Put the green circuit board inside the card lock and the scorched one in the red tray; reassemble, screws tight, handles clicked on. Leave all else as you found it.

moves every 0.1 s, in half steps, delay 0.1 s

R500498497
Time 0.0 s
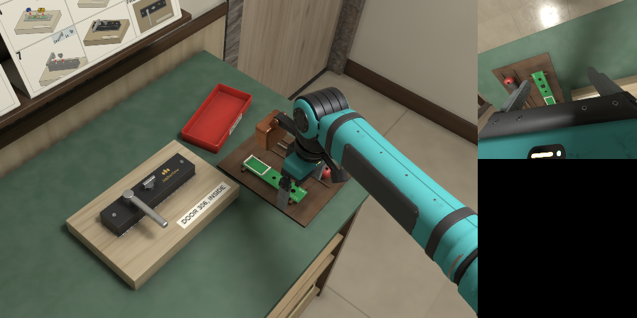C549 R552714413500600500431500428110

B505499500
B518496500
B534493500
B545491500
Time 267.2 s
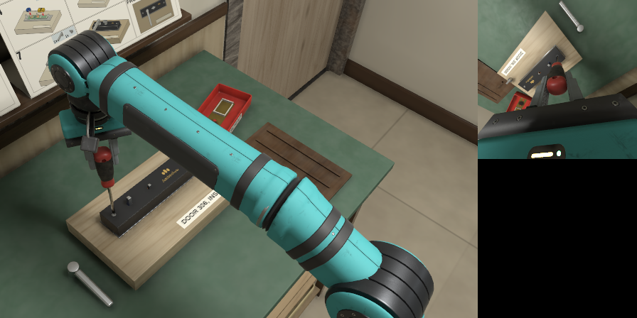C549 R453685403500600500410500456031

R502496497500362500500
R501496496500362500500
R504496498499362502500
R504496498499362502500
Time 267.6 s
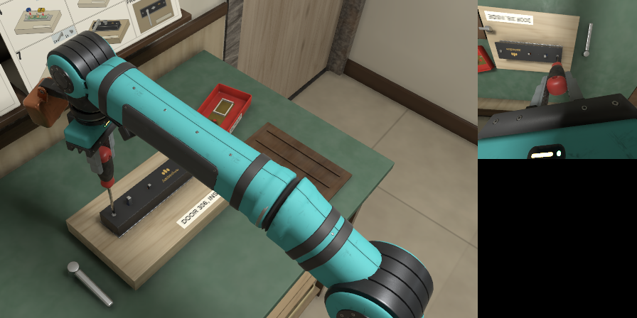C549 R453685403501600500472500404031

R506496499499362502500
R503498500500360500500
R503498500500360500500
R503498500500362500500
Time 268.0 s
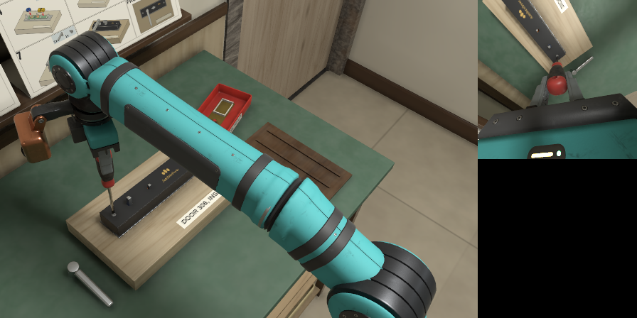C549 R453685403500600500552500415031

R504496498500362500500
R506496499500362500500
R504498501500360500500
R504500501500368500500
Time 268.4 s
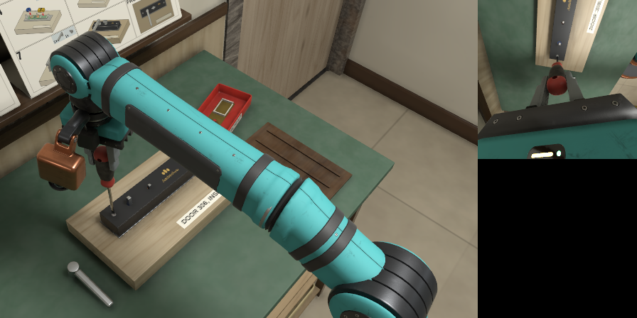C549 R453685403499600500598501481031

R501506498501408498500
R501510498501460498500
R500510497501530498500
R499506502498586499500
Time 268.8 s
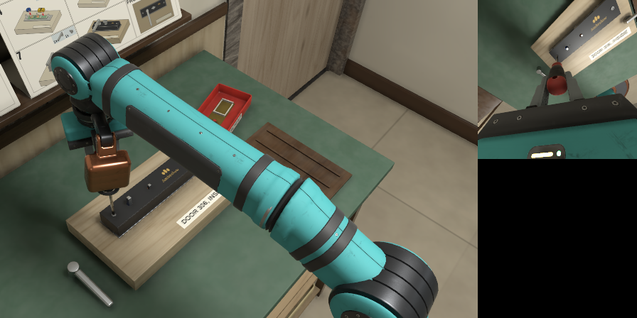C549 R453686403500600500592500539031

R499506502498624499500
R503504500499638502500
R502504497502640501500
R502504497502640501500
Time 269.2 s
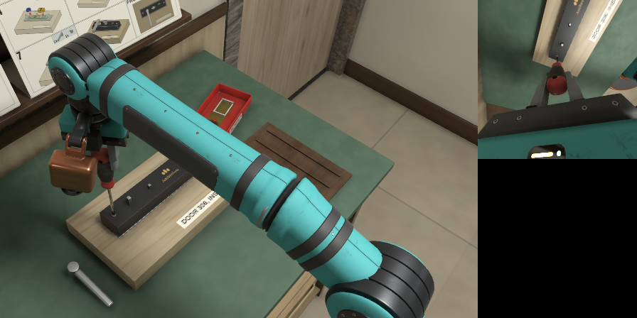C549 R453686403501600500598499481031

R500504500500640500500
R502504504497642500500
R503504502499642502500
R502504501500640500500
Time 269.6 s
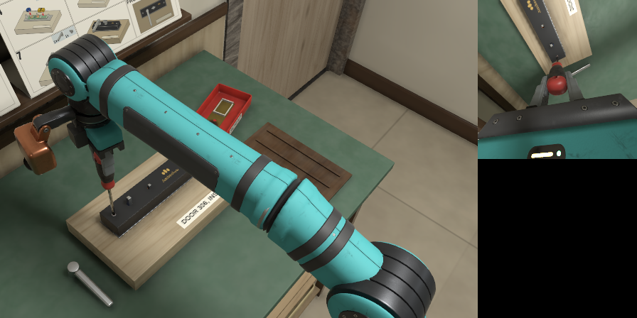C549 R453686403500600500552500415031

R503504500500640500500
R503504500500640500500
R503504500500642500500
R501504498501642498500
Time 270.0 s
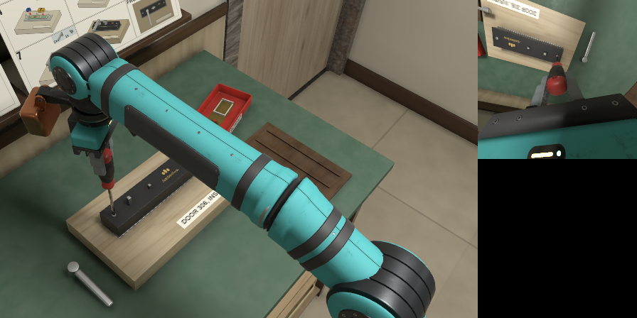C549 R453686403500600499472499404031

R500504497501640498500
R503504500500640500500
R503504500500640500500
R503504500500642500500
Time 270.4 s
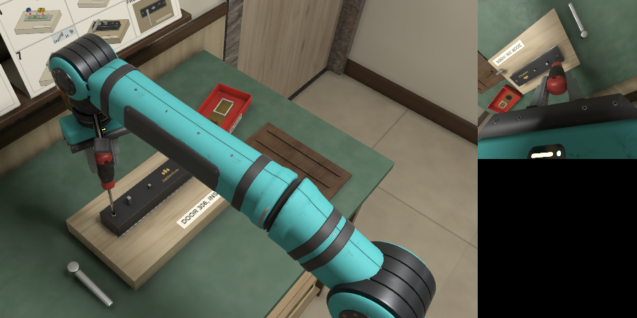C549 R453686403500600500410500456031

R502504501498642499500
R504504498500640500500
R503504500500640500500
R504504498500640500500
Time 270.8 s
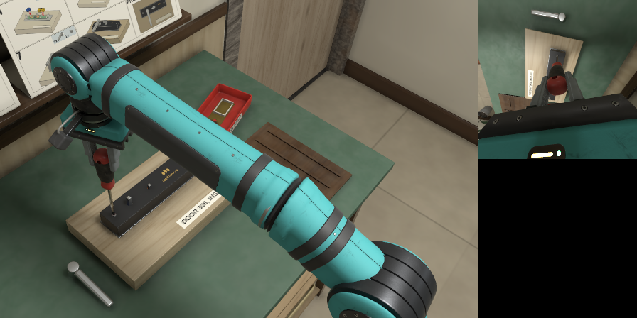C549 R453686403500600500407500537031

R502504501498642499500
R500502500498634499500
R502502501498594499500
R503502500500550500500
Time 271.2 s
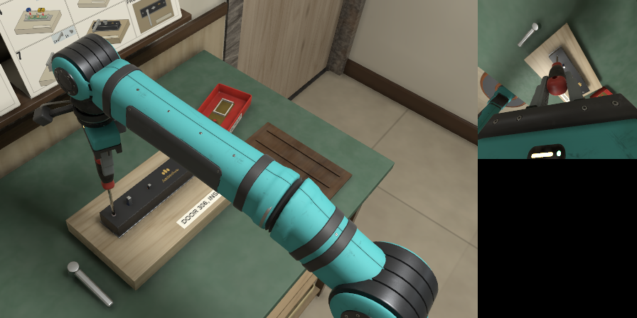C549 R453686403500600500464500593031

hold
hold
hold
R501502498
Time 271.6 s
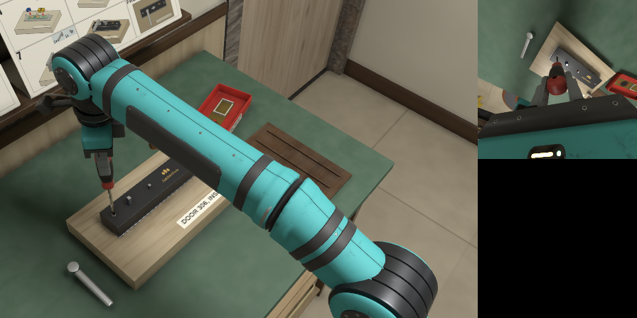C549 R453686403500600500485500599031

R501498498
R501492498
R503488500500476500500
R501488498500432500500
R500490500500390500500
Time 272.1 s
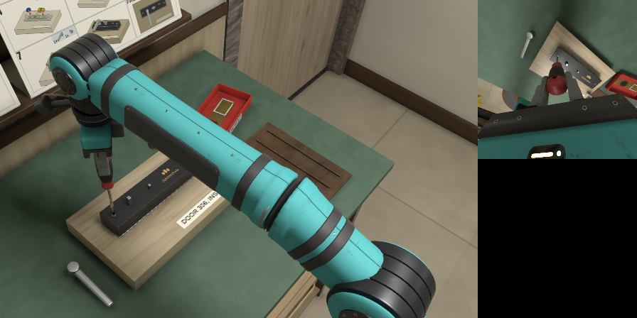C549 R453686403500600500482500598031

R500496500500368500500
R503496500502364501500
R502496497502362501500
R506494499500362503500
